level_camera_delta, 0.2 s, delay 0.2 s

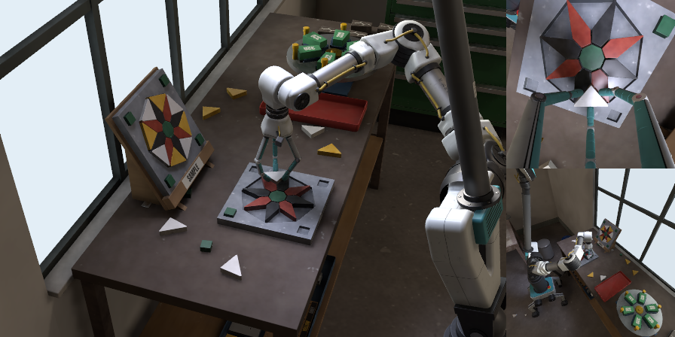R 56 1131 1436, 0 100 0, -89 0 46, 36, tips 0 -24 199, 22 13 200, -21 12 201. Base. Camera 1974, -1 61 79, 100 1 0

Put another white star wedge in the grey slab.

R500500500500500500506t500496500i502501499m497502499 B500500500
